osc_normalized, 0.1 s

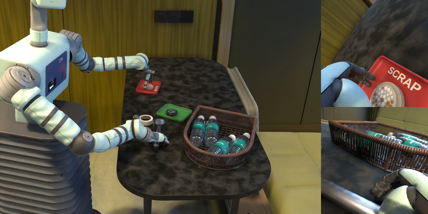R 493 144 17, -11 56 -82, 98 19 1, 43, tips 13 11 104, 18 67 105, 3 67 105. L 298 701 31, 0 0 -100, -11 -99 0, 74, tips 12 3 105, 18 -85 106, 4 -82 106. Base. Camera 837 -1365 1041, -19 86 -48, 97 23 3

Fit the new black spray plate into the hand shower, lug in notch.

[0.000, 0.000, 0.000, 0.000, 0.000, 0.000, -0.08, 0.000, 0.000, 0.000, 0.000, 0.000, 0.000, 0.000, 0.000, 0.000, 0.002, -0.002, 0.057, 0.000, 0.000, 0.000, -0.84, 0.000, 0.000, 0.000, 0.000, 0.006, 0.002, 0.000, 0.000, 0.000, 0.000, 0.000, 0.000]
